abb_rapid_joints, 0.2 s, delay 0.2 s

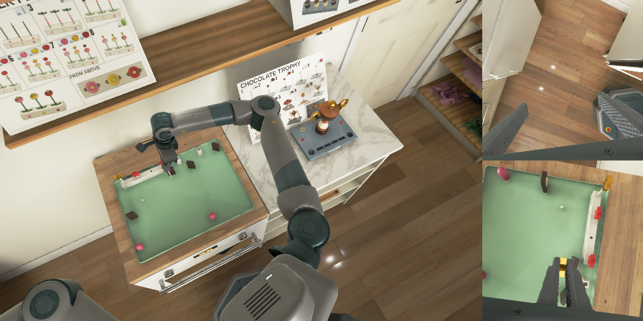R joints 85 49 -79 99 -91 85 171, 650 -260 1020, 11 18 -98, 86 -52 0, 11. L joints 99 -7 90 92 81 91 95, 559 554 1071, 0 0 -100, 0 -100 0, 128. Torso joints 739. Base. Camera 119 8 2063, 25 -38 -89, -85 -52 -2
T_ROB_R: MoveAbsJ [85.2,48.9,-79.5,99.4,-90.7,85.0,171.2], vmax, fine, tool0;
T_ROB_R: g_MoveTo 10.7;
T_ROB_L: MoveAbsJ [99.1,-6.7,89.8,91.8,81.1,90.9,94.7], vmax, fine, tool0;
T_ROB_L: g_MoveTo 128.0;
Set_torso [738.6];
Set_base [0.0,0.0,0.0];

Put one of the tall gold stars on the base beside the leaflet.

T_ROB_R: MoveAbsJ [83.1,63.7,-77.6,109.6,-87.7,85.2,166.8], vmax, fine, tool0;
T_ROB_R: g_MoveTo 7.0;
T_ROB_L: MoveAbsJ [99.1,-6.7,89.8,91.8,81.1,90.9,94.8], vmax, fine, tool0;
Set_base [0.1,0.0,0.0];
